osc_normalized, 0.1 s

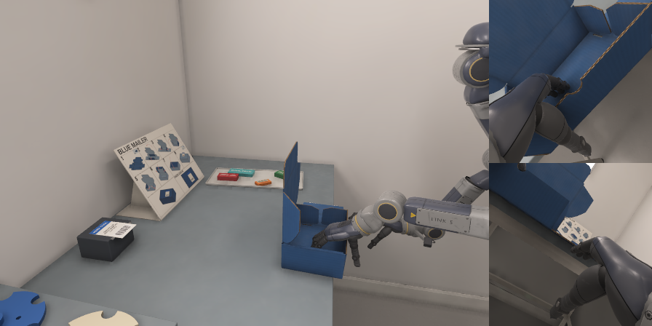R 338 -178 746, 79 10 -61, 61 3 79, 96, tips 15 -12 123, 21 105 125, 4 106 126, -12 107 121, -28 104 102. L 433 62 814, 5 -1 -100, -94 32 -5, 96, tips 15 12 123, 21 -106 124, 4 -107 125, -13 -106 121, -28 -105 102. Base. Camera 482 865 1388, 25 -90 -35, -97 -26 -3

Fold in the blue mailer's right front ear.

[0.067, -0.006, 0.004, 0.000, 0.000, 0.000, -1.00, 0.000, 0.000, 0.000, 0.000, 0.000, 0.000, 0.000, 0.000, 0.000, 0.000, 0.000, 0.000, 0.000, 0.000, 0.000, 0.000, 0.000, 0.000, 0.000, 0.000, 0.000, -0.85, 0.000, 0.000, 0.000, 0.000, 0.000, 0.000, -0.005, 0.001, 0.006, 0.000, 0.000, 0.000, 0.000, 0.000, 0.000, 0.000, 0.000, 0.000]
